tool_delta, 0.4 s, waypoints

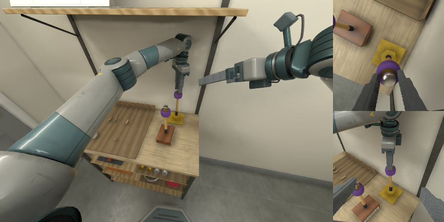R 188 205 381, -38 59 71, 92 14 37, 128. L 76 388 609, -1 100 0, -35 0 94, 36. Base. Camera 1507, 0 69 72, 100 0 0

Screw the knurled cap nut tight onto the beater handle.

R500500500500500500500 L500501500500500486500 B500500500
